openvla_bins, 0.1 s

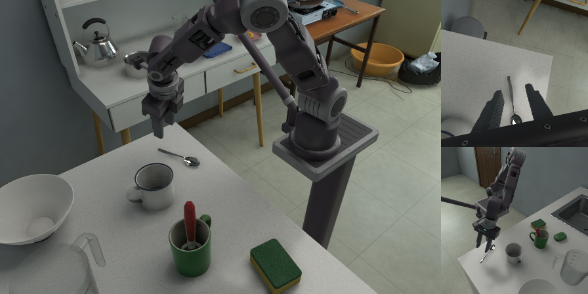R -147 -53 938, -12 53 84, 45 -72 53, 40. Camera 669, -1 -76 -65

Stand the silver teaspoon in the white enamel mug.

129 131 130 118 135 123 93
